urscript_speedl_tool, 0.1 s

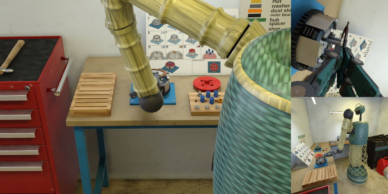R 7 781 1396, 3 17 99, 1 -99 17, 3. Base. Camera 895, -1 53 85, 100 3 0

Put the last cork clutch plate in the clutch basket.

speedl(in_tool([0.003, -0.054, 0.012, 0.09, -0.01, 0.01]), a=5)
rq_move(255)
set_base([0.000, 0.000, 0.00])
